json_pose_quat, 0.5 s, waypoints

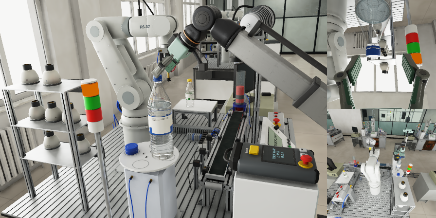R 916 -130 664, 70 -10 -71, 15 99 0, 72. Base. Camera 579 697 839, 36 -87 -33, -93 -36 -6
{"arm": {"position": [0.916, -0.130, 0.664], "rotation": [0.380, 0.067, 0.922, -0.029], "gripper": 0.072}, "base": [0.000, 0.000, 0.000]}

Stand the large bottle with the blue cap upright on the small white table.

{"arm": {"position": [0.908, -0.145, 0.664], "rotation": [0.384, 0.075, 0.920, -0.034]}}
